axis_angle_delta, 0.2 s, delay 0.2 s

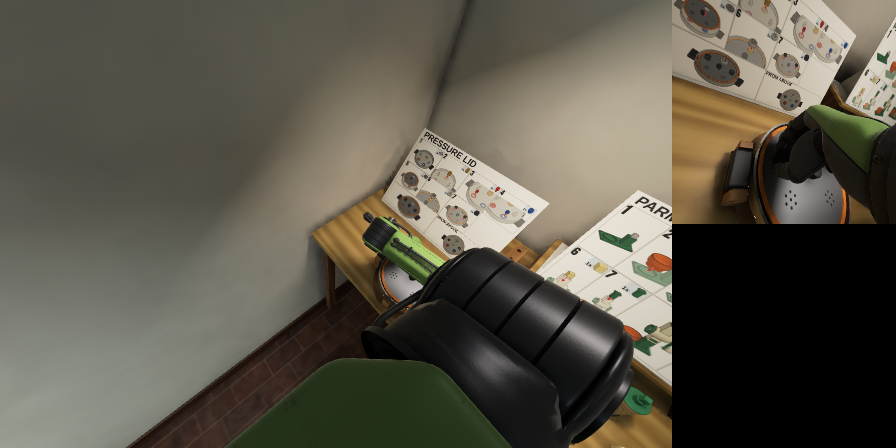R 285 -430 82, 0 0 -100, -38 -93 0, 18, tips 13 30 124, 24 64 125, 6 63 125, -10 42 56. Base. Head -37 54. Camera 108 -44 785, 46 -35 -81, -61 -80 0

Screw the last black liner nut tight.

position: 0.0 -0.1 0.0; rotation: -0.13 0.04 -0.99 5.9; gripper: 0.4; thumb: 0.4 1.5 -0.5; index: -0.1 -0.6 -0.2; middle: 0.0 -0.6 -0.2; ring: 0.0 0.1 0.0
base: 0.0 0.0 0.0
